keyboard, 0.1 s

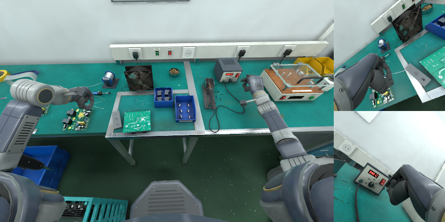R 452 526 594, -4 58 81, -3 -81 58, 0, tips 21 44 80, 17 48 125, 6 44 74, -10 40 66, -22 39 60. L -345 472 367, 8 100 0, 5 0 -100, 0, tips 18 -40 107, 19 -50 108, 7 -45 64, -10 -42 57, -22 -41 52. Base. Head -2 54. Camera 606, 0 81 58, 100 0 0

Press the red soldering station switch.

R> f1 w5
